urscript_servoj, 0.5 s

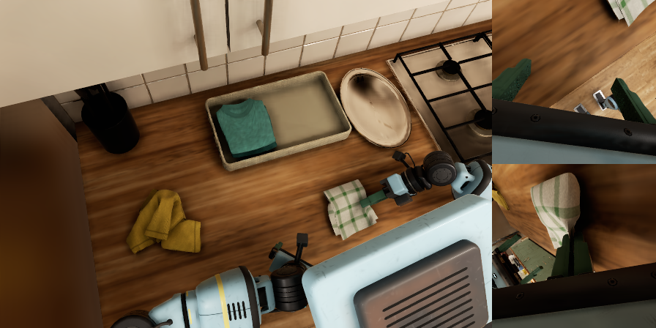R joints 97 57 -65 109 115 -62 44, 488 -146 939, 0 77 -64, -1 -64 -77, 3. L joints 136 46 -95 142 -104 66 -124, 394 86 965, 36 -37 -85, -72 -70 0, 110. Torso joints 364. Base. Camera 253 279 1944, 40 -13 -91, -29 -96 1
servoj([1.6999, 0.9891, -1.1298, 1.9075, 2.0007, -1.0875, 0.7646]) # right
rq_move(248) # right
servoj([2.3735, 0.8064, -1.6587, 2.4771, -1.8102, 1.1502, -2.1705]) # left
rq_move(0) # left
set_torso([0.364])
set_base([0.000, 0.000, 0.0000])

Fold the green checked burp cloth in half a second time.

servoj([1.8137, 0.9009, -1.1612, 1.9214, 1.9737, -1.0828, 0.9119]) # right
rq_move(245) # right
servoj([2.3770, 0.8067, -1.6561, 2.4772, -1.8059, 1.1516, -2.1711]) # left
set_torso([0.363])
set_base([0.000, 0.000, 0.0003])
